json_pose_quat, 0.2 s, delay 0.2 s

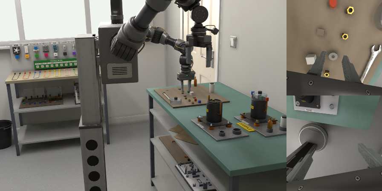R 389 -300 392, 0 0 -100, 50 -87 0, 110. L 508 444 63, 0 -1 -100, -99 -12 1, 39. Base. Camera 4 -1715 666, 9 96 -28, 99 -11 -3
{"right": {"position": [0.389, -0.300, 0.392], "rotation": [0.001, 0.966, 0.257, 0.001], "gripper": 0.110}, "left": {"position": [0.508, 0.444, 0.063], "rotation": [0.004, 0.747, -0.665, 0.000], "gripper": 0.039}, "base": [0.000, 0.000, 0.000]}

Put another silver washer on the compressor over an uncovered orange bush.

{"right": {"position": [0.389, -0.301, 0.392]}, "left": {"position": [0.508, 0.448, 0.057], "rotation": [0.003, 0.752, -0.659, -0.001]}}
